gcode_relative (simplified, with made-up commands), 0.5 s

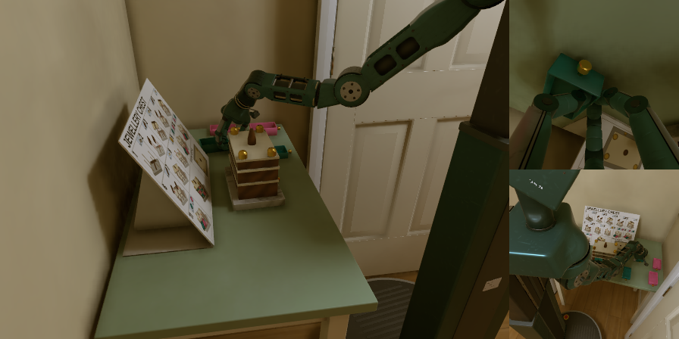R 453 497 826, 2 42 -91, -100 4 0, 0, tips 0 -10 152, 5 3 151, -5 3 151. Base. Camera -593 710 1331, 83 -25 -49, -30 -95 -1

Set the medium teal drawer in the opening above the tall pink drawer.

G91 G1 X0.0 Y0.2 Z26.8 A0.0 B0.0 C0.0 S44.7
